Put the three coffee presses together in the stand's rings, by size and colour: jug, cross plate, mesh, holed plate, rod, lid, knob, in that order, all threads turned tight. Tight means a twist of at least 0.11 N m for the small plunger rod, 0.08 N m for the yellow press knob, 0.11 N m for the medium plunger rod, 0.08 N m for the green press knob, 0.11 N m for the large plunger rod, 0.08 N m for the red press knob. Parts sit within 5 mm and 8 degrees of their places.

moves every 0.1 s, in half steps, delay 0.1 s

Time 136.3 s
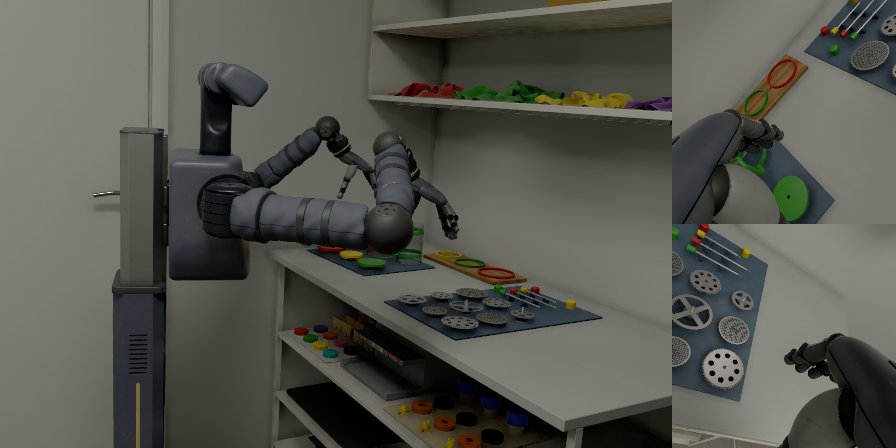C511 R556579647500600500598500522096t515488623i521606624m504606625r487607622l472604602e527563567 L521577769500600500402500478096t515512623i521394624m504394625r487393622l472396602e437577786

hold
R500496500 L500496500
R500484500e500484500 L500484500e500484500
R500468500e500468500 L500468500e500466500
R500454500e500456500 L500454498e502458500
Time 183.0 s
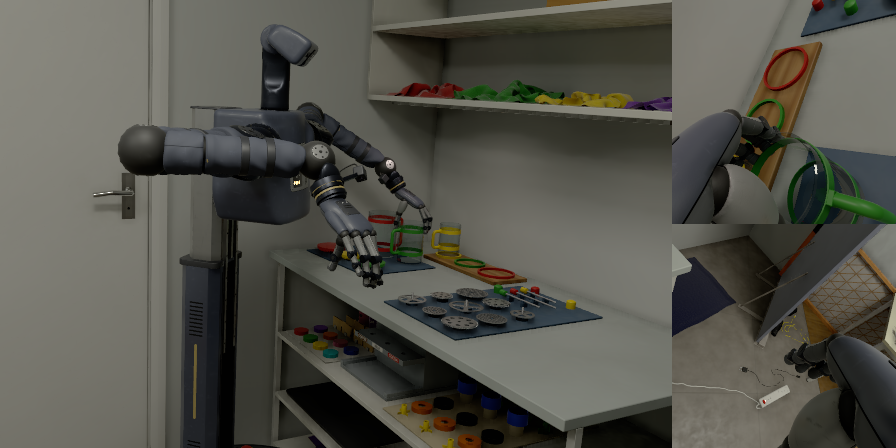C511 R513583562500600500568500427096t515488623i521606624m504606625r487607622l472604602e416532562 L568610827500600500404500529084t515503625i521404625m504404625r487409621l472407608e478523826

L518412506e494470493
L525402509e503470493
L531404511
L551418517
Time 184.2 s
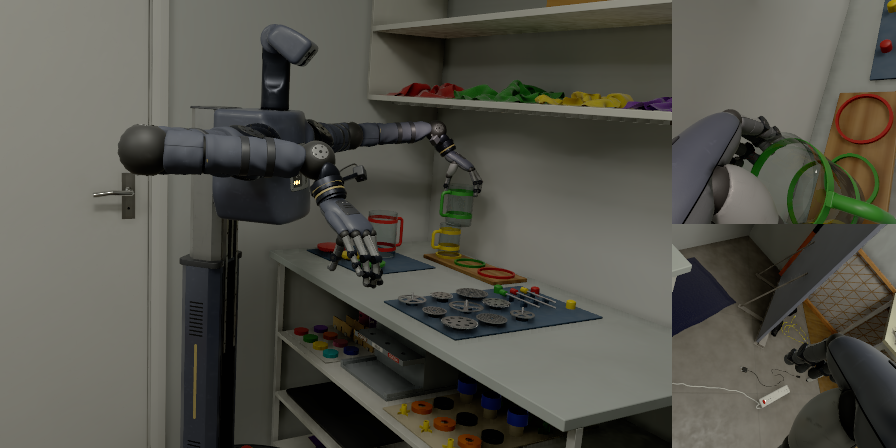C511 R513583562500600500568500427096t515488623i521606624m504606625r487607622l472604602e416532562 L611579834500600499405500533083t514502625i521404625m504404625r488409621l472407608e511536823

L557566478502502500500
L532578486
L516578490501502498500t501483502m500506500
L507562494
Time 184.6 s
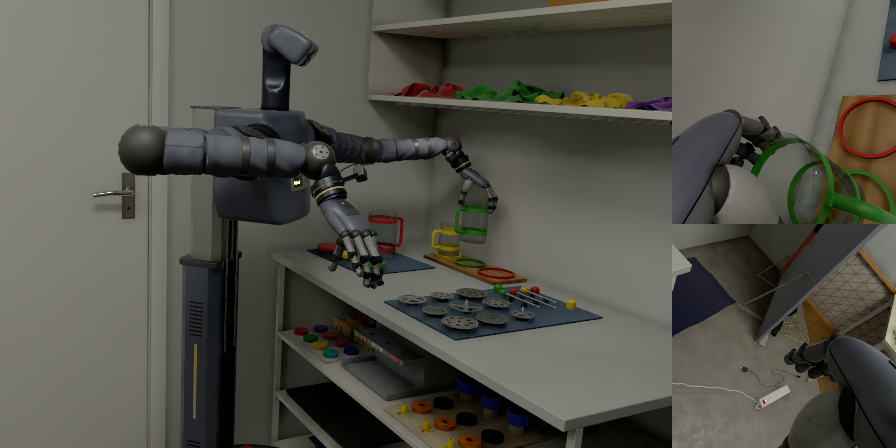C511 R513583562500600500568500427096t515488623i521606624m504606625r487607622l472604602e416532562 L621594830499600500406500534083t514502625i521404625m504404625r488409621l472407608e525547815

L505542495
L503520495
L500504498
hold
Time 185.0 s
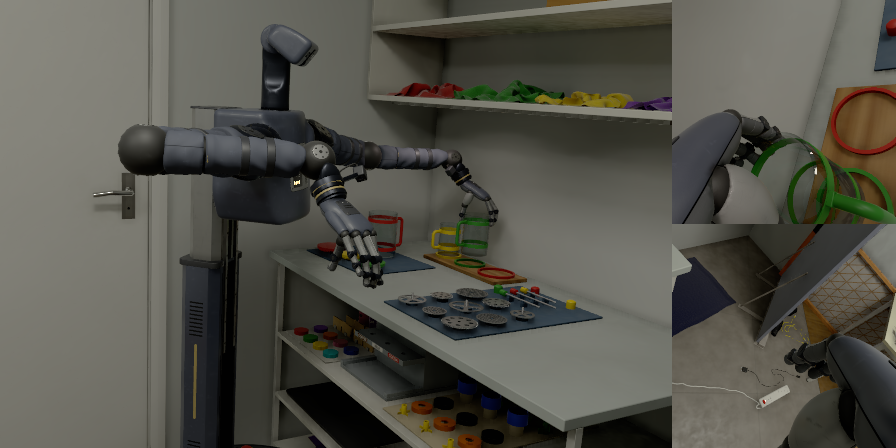C511 R513583562500600500568500427096t515488623i521606624m504606625r487607622l472604602e416532562 L623602829500600500406500534083t515502625i521404625m504404625r488409621l472407608e527551814

hold
hold
L500498500
L495506495
L487518487
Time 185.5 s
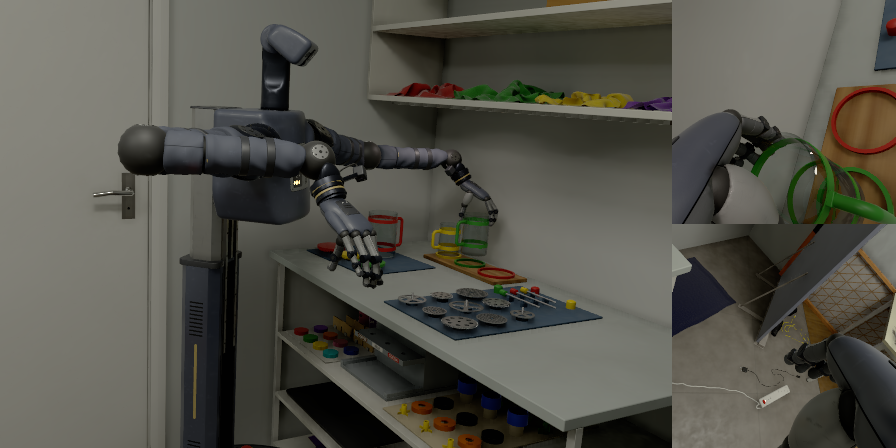C511 R513583562500600500568500427096t515488623i521606624m504606625r487607622l472604602e416532562 L622602830500600500406500534083t515502625i521404625m504404625r488409621l472407608e526551814

L482524486
L487524491
L495524495
L499526496
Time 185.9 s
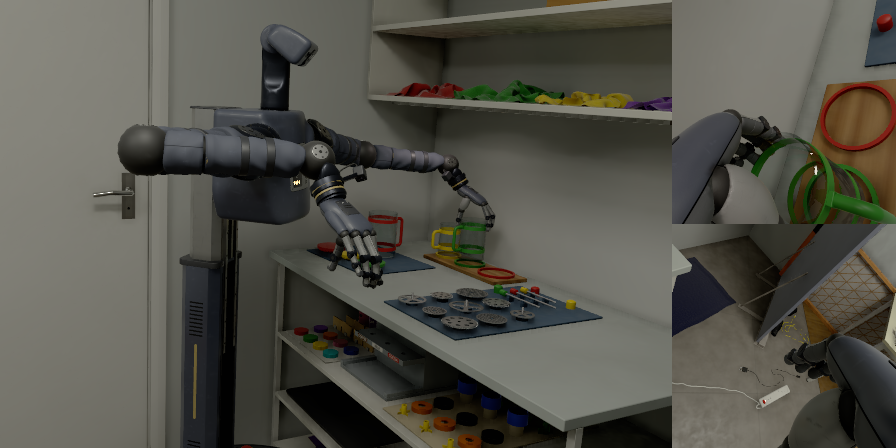C511 R513583562500600500568500427096t515488623i521606624m504606625r487607622l472604602e416532562 L620607827500600500406500534083t515502625i521404625m504404625r488409621l472407608e522551817

L500520498
hold
hold
hold
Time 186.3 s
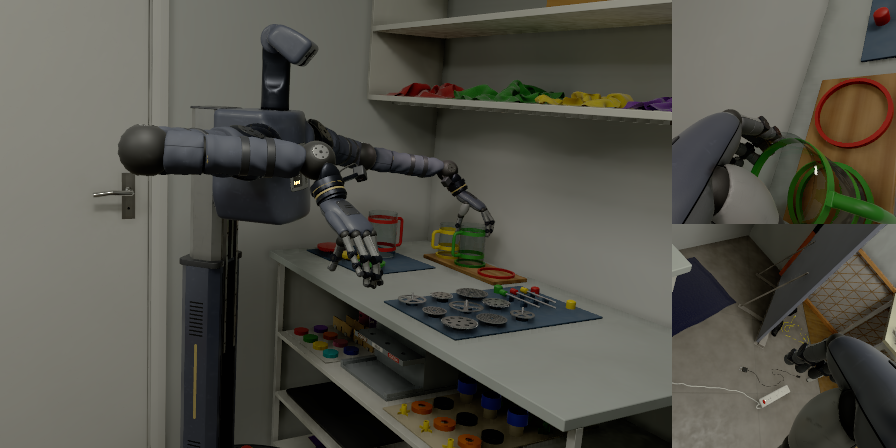C511 R513583562500600500568500427096t515488623i521606624m504606625r487607622l472604602e416532562 L619611827500600500406500534083t515502625i521404625m504404625r488409621l472407608e522552816

L500500500
Lt501491501i499506501m500503500r500501500
Lt500499500i500500501m500500501r500500501
Lt500502500i500499500m500498500r500498500l500498500
Lt500502500i500498500m500497500r500497500
Lt500503500i500498500m500496499r500496499l500496498
Lt500506499i500497500m500492500r500488500l500492496
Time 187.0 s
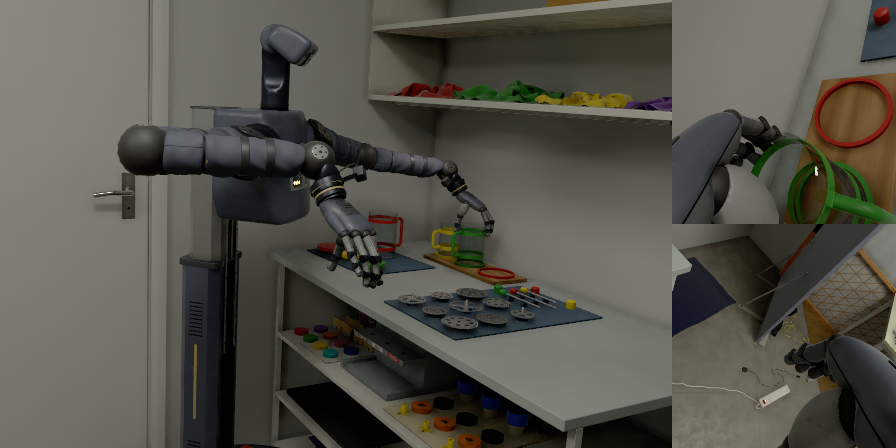C511 R513583562500600500568500427096t515488623i521606624m504606625r487607622l472604602e416532562 L619611827500600500406500534090t515506624i521401625m504402626r488407622l472406608e522552816

Lt500515494i500484494m500485496r500483496l499480488
Lt500519490i500480490m500485494r500483496l500482489
Lt498514492i500484491m500489494r500487495
Lt500504497i500495497r500491496
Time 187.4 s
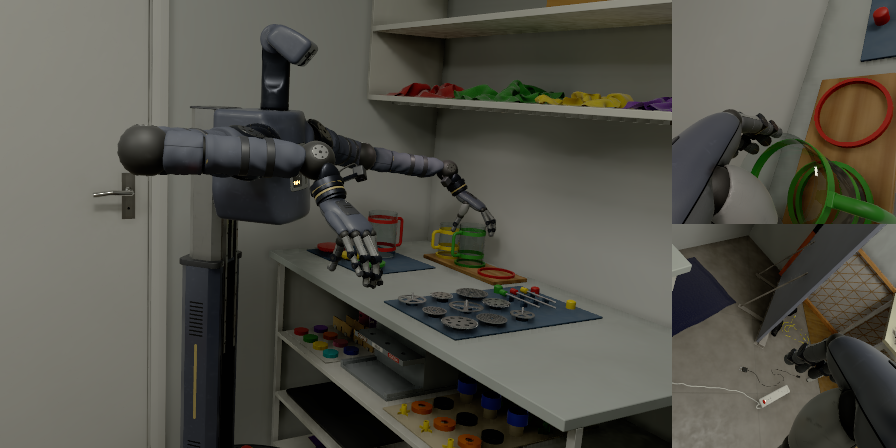C511 R513583562500600500568500427096t515488623i521606624m504606625r487607622l472604602e416532562 L619611827500600500406500534096t515520619i521387620m504388622r488391619l472392600e522552816

Li500501501l499496497
Li500503501
L500500500
Lt500499500i500501500
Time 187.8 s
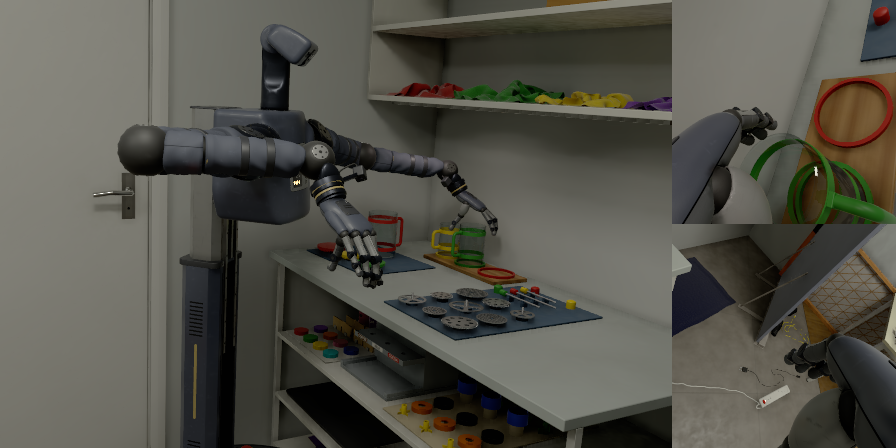C511 R513583562500600500568500427096t515488623i521606624m504606625r487607622l472604602e416532562 L619611827500600500406500534096t515524617i521382618m504383619r488382615l472387596e523552816

hold
hold
L500486500
L498462500
L489450505500486500500
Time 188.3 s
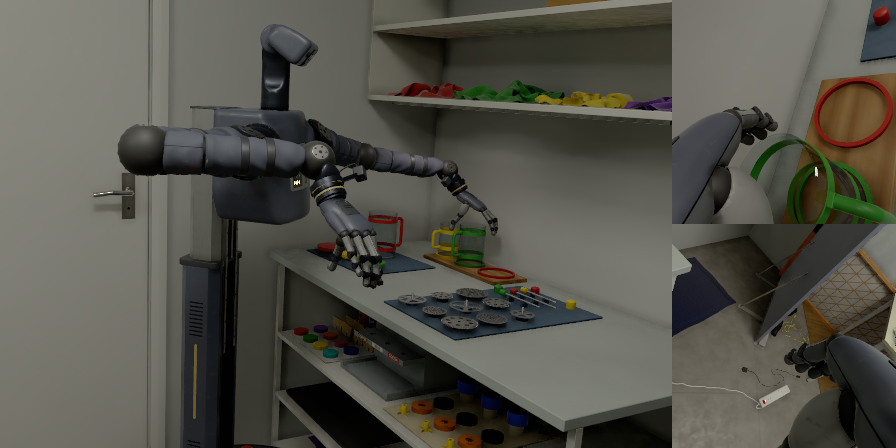C511 R513583562500600500568500427096t515488623i521606624m504606625r487607622l472604602e416532562 L619610827500600500406500534096t515523617i521383617m504383619r488382615l472386595e522552816

L469454509500464500500
L452468515500448500500
L445484517500440500500
L444494515498438500500e448420514
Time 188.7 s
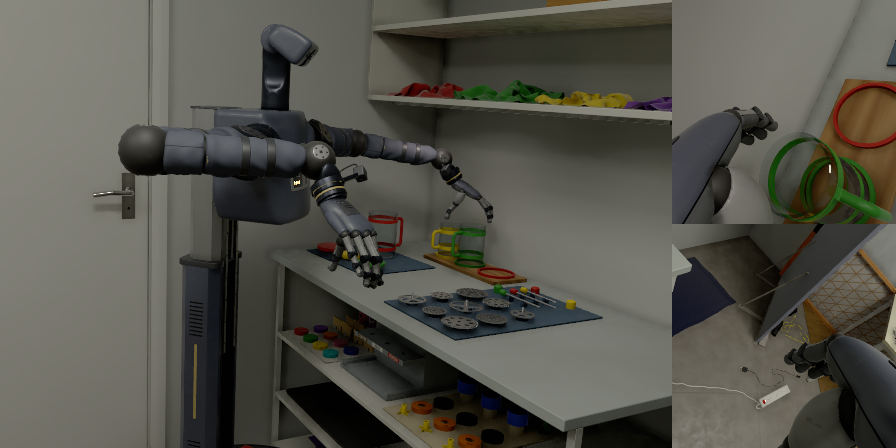C511 R513583562500600500568500427096t515488623i521606624m504606625r487607622l472604602e416532562 L614601829500600501401500511096t515523617i521383617m504383619r488382615l472386595e512539822

L448496514498438500500e458432506
L448496516498438500500e469444501
L446498517498436500500
L445496517500434500500
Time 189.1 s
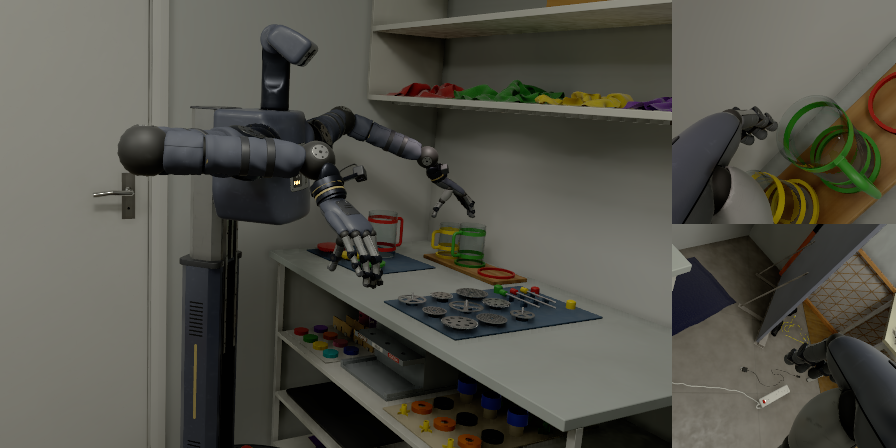C511 R513583562500600500568500427096t515488623i521606624m504606625r487607622l472604602e416532562 L602599832500600501406500466096t515523617i521383617m504383619r488382615l472386595e503523824

L445494519500434500500
L447494519500434498500
L447496519498434500500
L445496519498436500500
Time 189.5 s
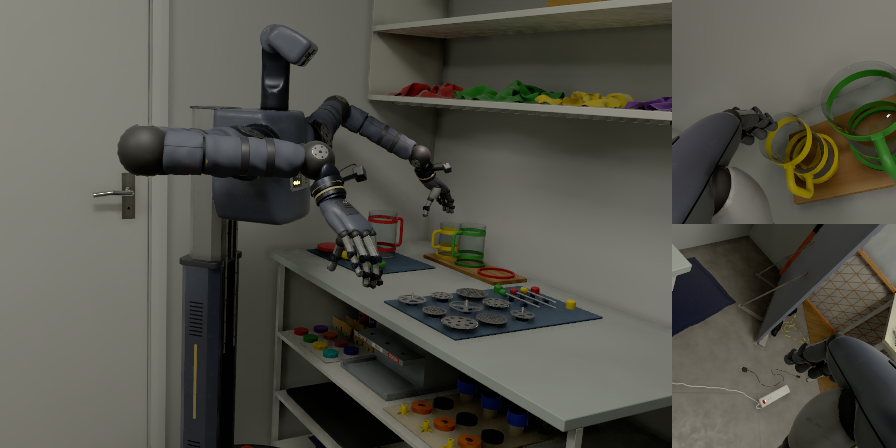C511 R513583562500600500568500427096t515488623i521606624m504606625r487607622l472604602e416532562 L589598836501600501433501425096t515523617i521383617m504383619r488382615l472386595e499516823

L445496519500436500500
L445496517500436502500
L445496517499434502500
L445496517498434500500
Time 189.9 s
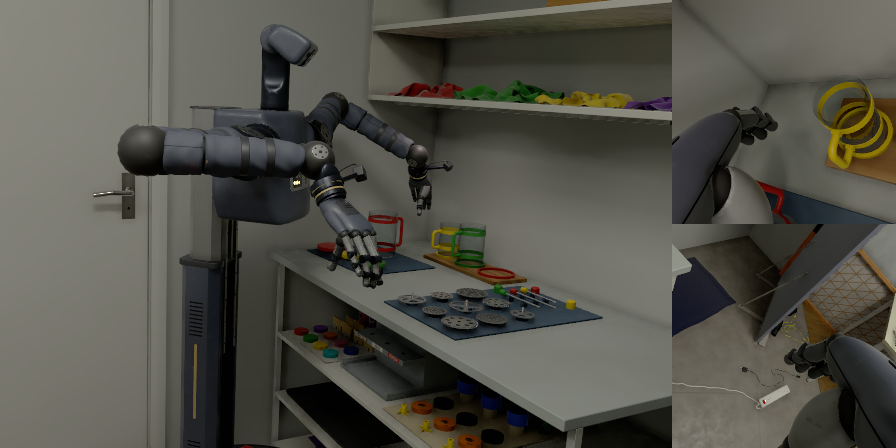C511 R513583562500600500568500427096t515488623i521606624m504606625r487607622l472604602e416532562 L577597840501600501476501403096t515523617i521383617m504383619r488382615l472386595e498514823

L445496517498436500500
L445496519499436502500
L445496519499434502500
L446498517500436500500
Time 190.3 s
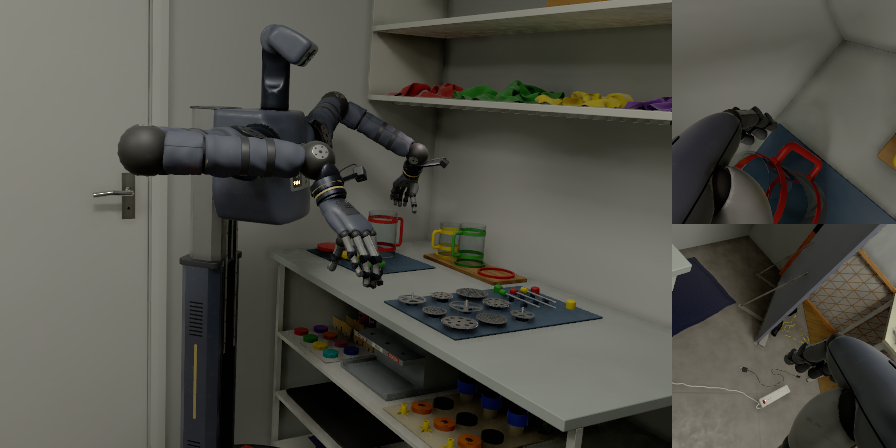C511 R513583562500600500568500427096t515488623i521606624m504606625r487607622l472604602e416532562 L565596844501600500524500403096t515523617i521383617m504383619r488382615l472386595e498513823

L446496517500436500500
L446496517498438500500
L452496515498444500500
L460496514500454502500
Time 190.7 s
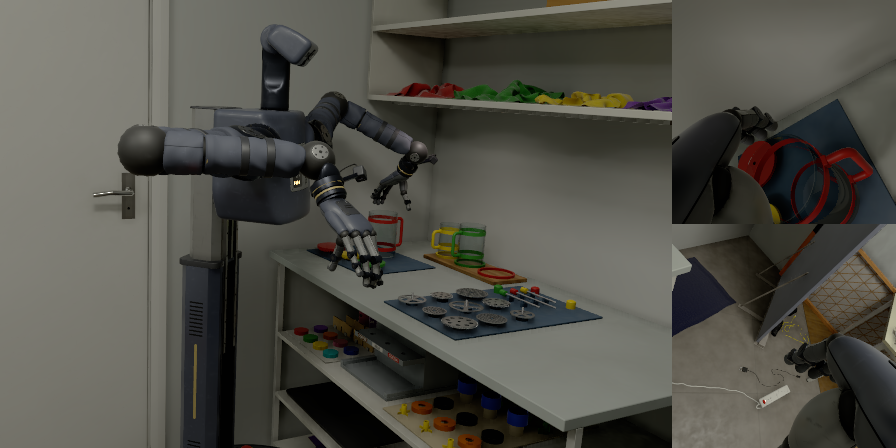C511 R513583562500600500568500427096t515488623i521606624m504606625r487607622l472604602e416532562 L553596847501600500567500426096t515523617i521383617m504383619r488382615l472386595e497513823

L472498511500466502500
L481500507500480500500
L492500502500492500500
hold
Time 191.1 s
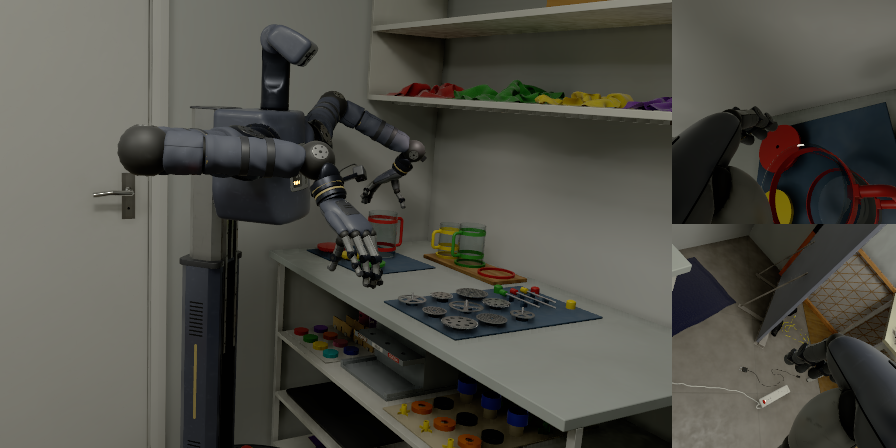C511 R513583562500600500568500427096t515488623i521606624m504606625r487607622l472604602e416532562 L546595850500600500584500446096t515523617i521383617m504383619r488382615l472386595e496513823

hold
hold
L500518500498500500500
L500538500
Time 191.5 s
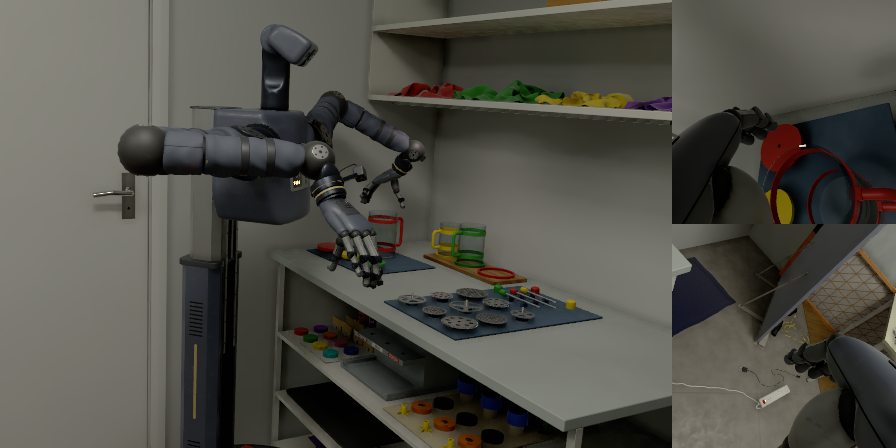C511 R513583562500600500568500427096t515488623i521606624m504606625r487607622l472604602e416532562 L546595850500600500585500447096t515523617i521383617m504383619r488382615l472386595e496513823

L500546502
L500544502500500502500
L500536500
L500526498
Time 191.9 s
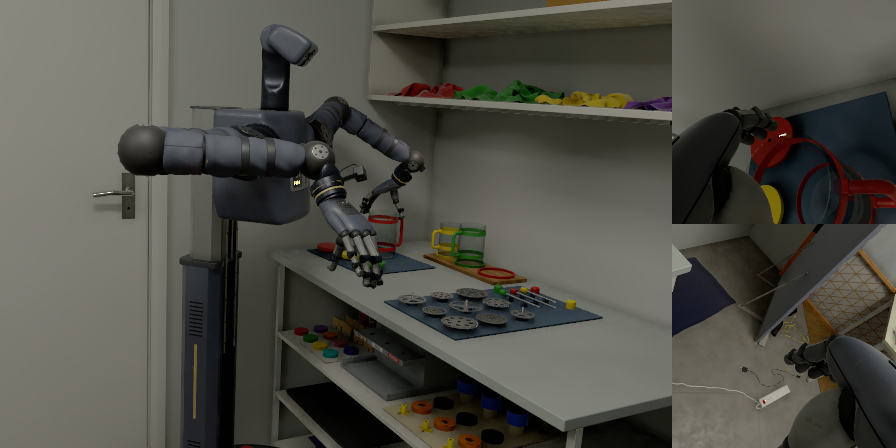C511 R513583562500600500568500427096t515488623i521606624m504606625r487607622l472604602e416532562 L546605850499600499585500447096t515523617i521383617m504383619r488382615l472386595e499517823

L500514498
hold
hold
Lt500498502i500504503m500504503r500505503l500504503
Lt500489507i500512507m500512507r500512507l500511508
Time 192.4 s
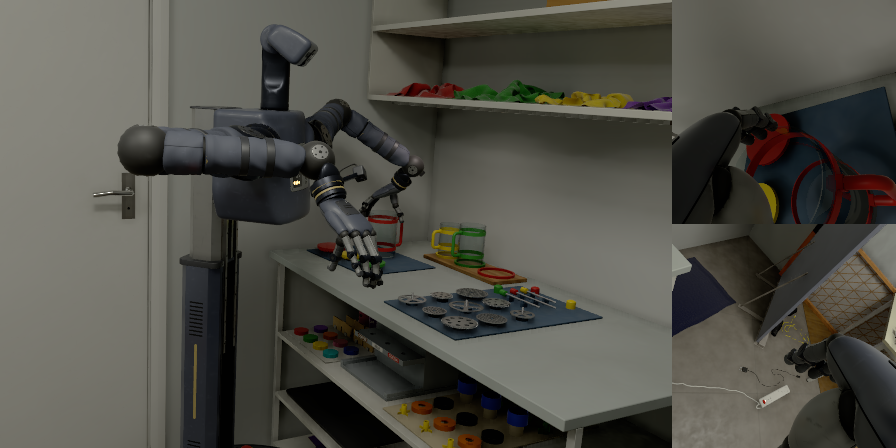C511 R513583562500600500568500427096t515488623i521606624m504606625r487607622l472604602e416532562 L546608850499600500585500447096t515523617i521383618m504383619r488382615l472386595e500519824

Li500512507m500512506r500512506
Li500514505m500513503r500512504l500509506
L500500500t501494502i499506502m500499499r500504501l500503502
Lt501484504i499509503m500498499
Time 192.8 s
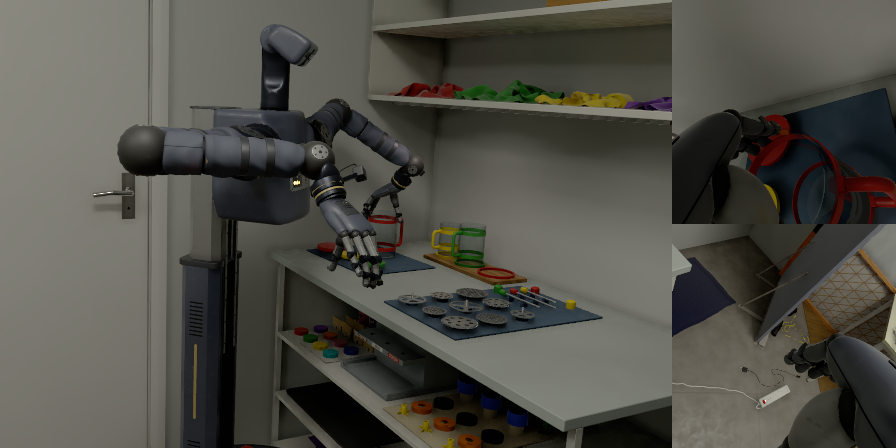C511 R513583562500600500568500427096t515488623i521606624m504606625r487607622l472604602e416532562 L546607850499600500585501447096t515521620i522389622m504397625r488396622l472397603e500519824

Lt501474506i499511503m500499499
Lt500475505i499512503m500502500
Lt500481504i499513504
Lt500484503i499514504
